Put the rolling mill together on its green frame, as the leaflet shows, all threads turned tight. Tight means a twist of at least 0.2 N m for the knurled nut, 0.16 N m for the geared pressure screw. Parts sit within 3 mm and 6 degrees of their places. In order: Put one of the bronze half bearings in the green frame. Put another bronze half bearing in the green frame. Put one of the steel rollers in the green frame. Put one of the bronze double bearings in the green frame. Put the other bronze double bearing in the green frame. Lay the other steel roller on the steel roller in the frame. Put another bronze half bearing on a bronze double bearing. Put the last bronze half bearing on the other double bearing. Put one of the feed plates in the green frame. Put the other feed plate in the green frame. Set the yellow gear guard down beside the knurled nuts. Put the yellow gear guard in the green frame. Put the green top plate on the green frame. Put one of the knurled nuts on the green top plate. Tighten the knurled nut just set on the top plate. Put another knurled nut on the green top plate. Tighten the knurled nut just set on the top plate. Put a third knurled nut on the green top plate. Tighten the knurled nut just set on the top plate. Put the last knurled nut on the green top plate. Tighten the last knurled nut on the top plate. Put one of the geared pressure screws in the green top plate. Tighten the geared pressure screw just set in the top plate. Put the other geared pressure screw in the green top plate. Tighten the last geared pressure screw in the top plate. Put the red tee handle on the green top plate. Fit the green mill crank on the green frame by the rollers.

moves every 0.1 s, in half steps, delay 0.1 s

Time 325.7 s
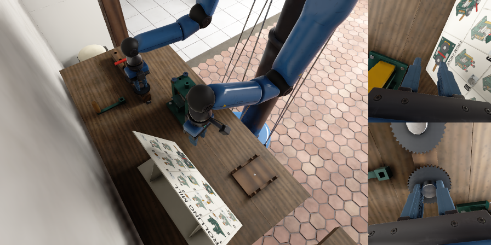C558 R446700428501600500583499556027e516635466 L511674341499600500435500424033e578639378

R514446483501490502500 L578498430498466501500
R525452464500480500500 L578500430498466501500
R539458441500468500500 L577500428500466500500
R551462423500458500500 L577500428499466498500
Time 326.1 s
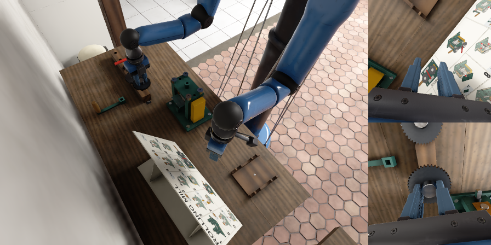C558 R449688424500600500578500562027e517635466 L527674326498600500455499411033e583640379

R559466416500454500500 L577500428499466498500
R559466414500452500500 L578500430499466498500
R559466414499452498500 L576498432499466498500
R559466416499452498500 L569498436499470498500
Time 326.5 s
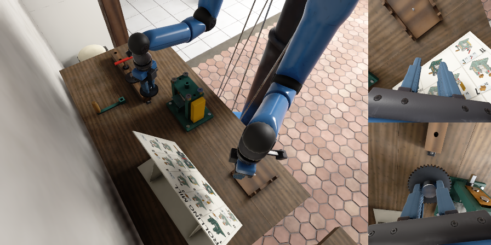C558 R461681407500600501553500585027e520634460 L544674311499600500480500402033e584640376

R557466417498452501500 L556498449499476498500
R557466417498454501500 L539498462499482498500
R557464415499454498500 L522500481499490498500
R559464416499452498500
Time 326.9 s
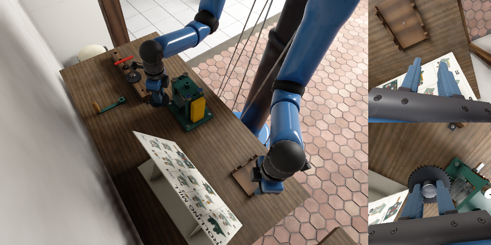C558 R474674388500600500519500598027e521632451 L556674299499600500499500400033e584639371

R559466416500452500500
R557466417498454501500 L500498500
R557464417498454501500
R559464416500452500500
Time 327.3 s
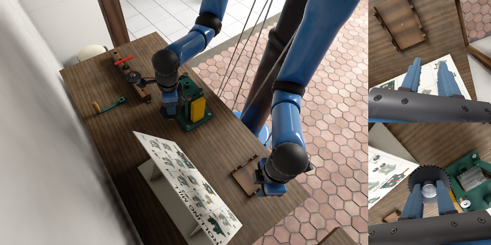C558 R487667369500600501483499599027e522627438 L557674299500600500500500400033e584639371

R559464416499452498500
R557464417498454499500
R556466419498456501500
R553466424498458501500
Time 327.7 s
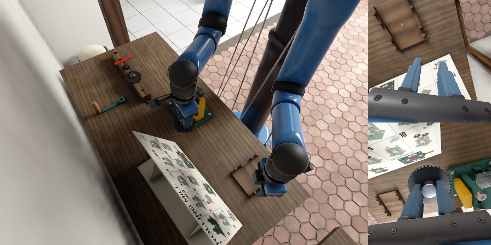C558 R500660351501600501449500586027e524618425 L557674299500600500500500400033e584639370

R543472440498466501500
R530478458500476500500
R515488479499488498500
hold
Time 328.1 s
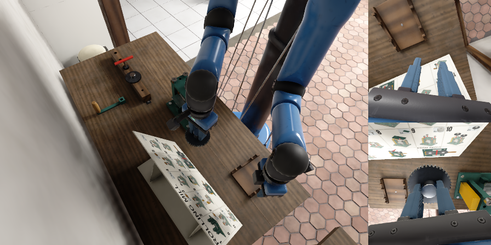C558 R509655337500600501428499569027e527608414 L557674299500600500500500400033e584639370

hold
hold
hold
hold
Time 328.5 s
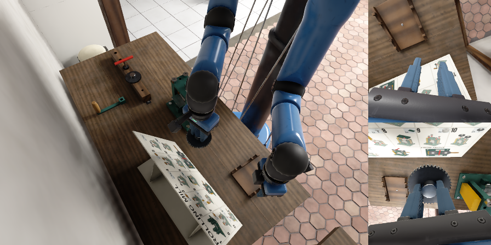C558 R510654336501600500427501568027e527607413 L557674299500600500500500400033e584639370

hold
R502496501 L502498501
hold
hold
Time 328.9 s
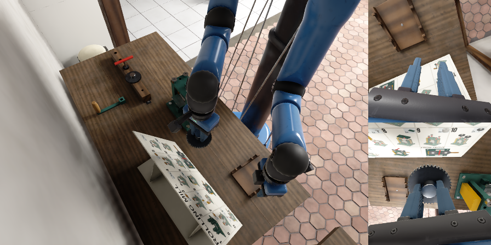C558 R510654336501600500427500568027e527607413 L557674299500600500500500400033e584639371

R500496500
hold
B499498501
B498492503
B496482505
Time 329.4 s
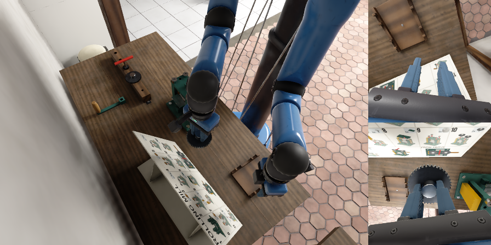C558 R510654336501600500427500568027e527607413 L558674299500600500500500400033e584639371

B493473508
R497492511498498501500 B490465511
R499492513 B489458513
B488452515
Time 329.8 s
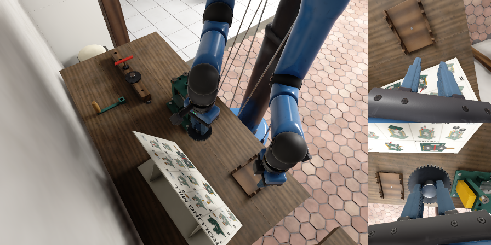C558 R511655345501600501425500566027e526607423 L559674309500600500502500400033e583639382

B487448516
B486446517
B486445517
B486446517
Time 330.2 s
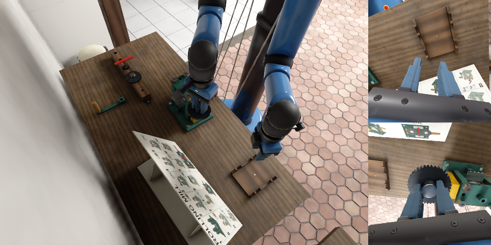C558 R511654365501600500422500562027e523608443 L561674331500600500507500400033e582639405

B487449516
B488453515
B489458513
B491464511
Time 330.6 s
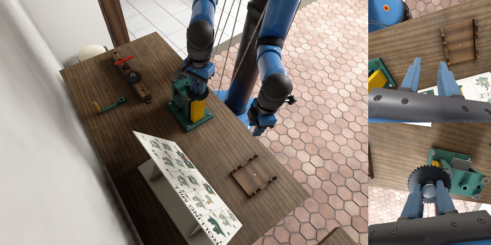C558 R510654385501600500419501558027e518608463 L562673354500600500512500401033e579639428

B493472509
B495482506
B497491503
hold
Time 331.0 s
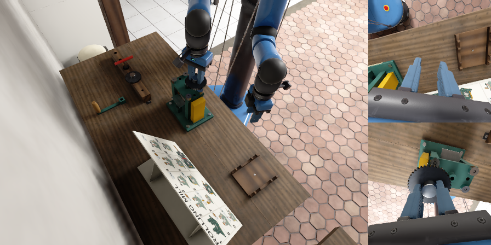C558 R509654396501600500417501556027e515608474 L561673366500600499515499401033e577639441

hold
hold
hold
hold
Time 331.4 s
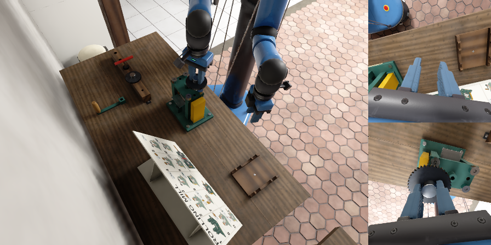C558 R510654395500600500417500556027e515608475 L562674366500600500515500401033e577639441

R498498507
R495514506
R495528506
R495532506
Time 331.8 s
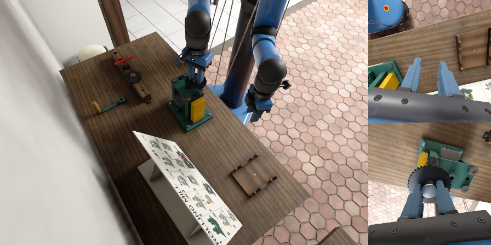C558 R509656397501600500417500556027e515608475 L562673367500600500515500401033e577639441

R495526506499502502500
R495514504
hold
hold
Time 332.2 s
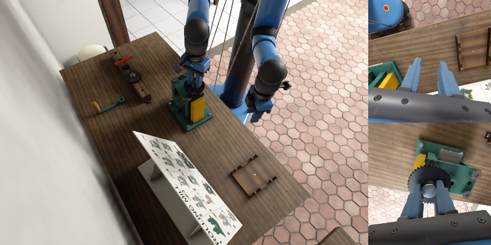C558 R508662397500600500418500557027e515610477 L562674366500600500515500401033e577639441

hold
hold
R502502501
R504506501
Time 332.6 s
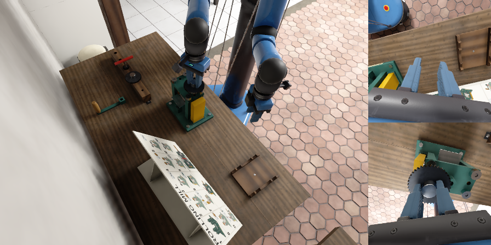C558 R508662397500600500418500557027e514610477 L562673366500600500515500401033e577639441

R504508501
R502506501
R502508501
R502508501
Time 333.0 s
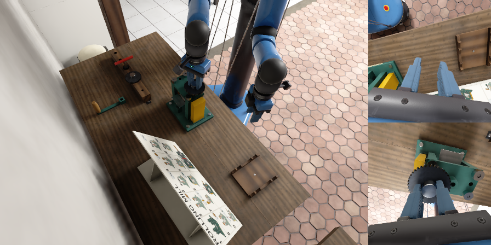C558 R508664397500600499418500557027e515610477 L562674366500600500515500401033e577639441

R500508500
R500506500
R501506502
R501506502
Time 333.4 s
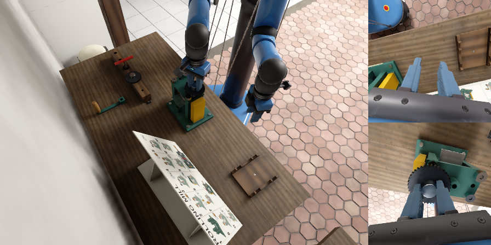C558 R508666397500600500418500557027e515611477 L562674366500600500515500401033e577639441

R501506502
R500504500
hold
R500496500
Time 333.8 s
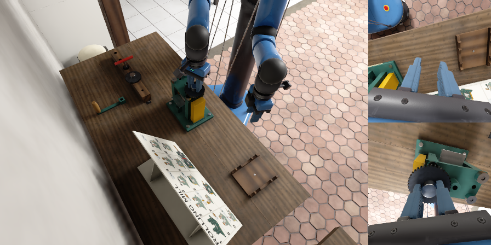C558 R508668397499600500418500557027e515610477 L562673366500600500515500401033e577639441

hold
hold
hold
hold
hold
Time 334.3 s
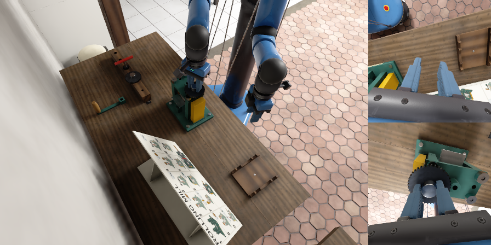C558 R508668397499600500418500557027e515611477 L562674366500600500515500401033e577639441

R502498501499548498500
R502498501499596498500
R502498501499612498500
R501498502499614498500
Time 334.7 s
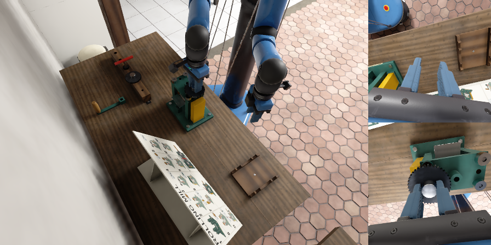C558 R509668397499600500452500588027e515610477 L562674366500600500515500401033e577639441

R501498502499614498500
R501498502499614498500
R501498504499614498500
R501498504499614498500
